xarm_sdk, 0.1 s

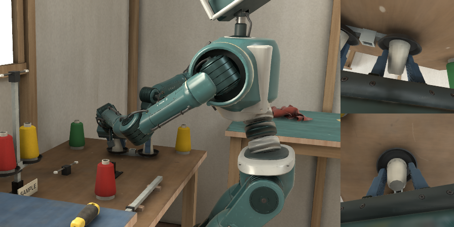R 384 -182 36, 0 1 -100, -27 96 1, 48. L 507 -171 42, 6 -69 -72, 100 9 0, 38. Base. Camera -166 1551 550, 25 -95 -20, -96 -27 4
right.set_servo_cartesian([384.2, -181.6, 36.0, 179.5, -0.1, -164.2])
right.set_gripper_position(370)
left.set_servo_cartesian([507.1, -171.2, 42.4, -179.7, 43.8, 95.5])
left.set_gripper_position(292)
base.move(0.0, 0.0, 0.0)

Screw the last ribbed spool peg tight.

right.set_servo_cartesian([383.6, -181.4, 36.4, 179.5, 0.4, -138.0])
left.set_servo_cartesian([507.0, -171.2, 42.7, -179.6, 43.8, 95.5])
left.set_gripper_position(9)
